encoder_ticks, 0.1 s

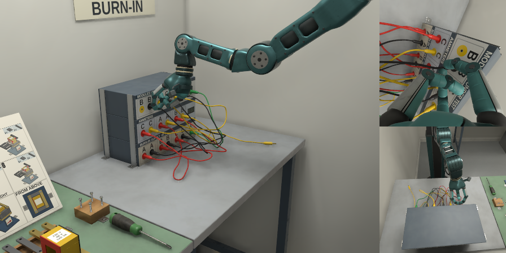R joints -6 45 57 13 -102 9, 689 109 1057, 62 18 -76, 78 -14 61, 17, tips 0 30 106, 9 5 149, -9 5 149. Torso joints 836. Base. Camera -133 1079 1441, 55 -77 -34, -82 -58 -1
1975,2558,2701,2198,885,2149,17,0,30,106,9,5,149,-9,5,149,836,0,0,2048

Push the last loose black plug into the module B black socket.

1977,2574,2670,2197,914,2143,20,0,30,106,-11,-6,134,11,-6,134,836,0,0,2048
